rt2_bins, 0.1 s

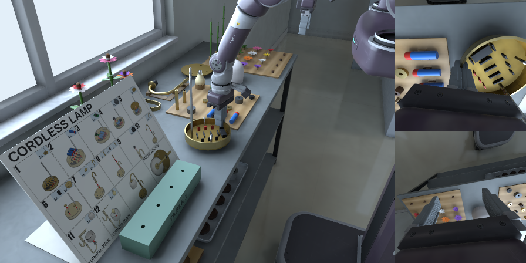R 340 -414 1054, 0 0 -100, 0 100 0, 94. L 509 119 838, -2 0 -100, 21 98 0, 5. Base. Camera 185 1018 1421, 35 -76 -55, -91 -42 0

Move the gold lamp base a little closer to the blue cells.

0 128 128 128 128 128 128 0 129 126 124 129 128 136 255 128 128 128
